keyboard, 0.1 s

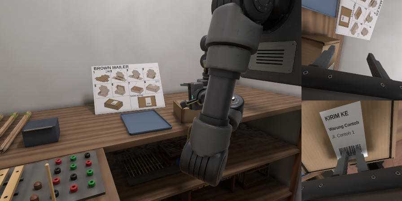R 277 277 927, -1 100 4, 99 0 14, 20. L 146 214 866, -36 14 92, -5 -99 13, 80. Base. Camera 362, -1 26 96, 100 4 0

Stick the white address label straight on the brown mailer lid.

-
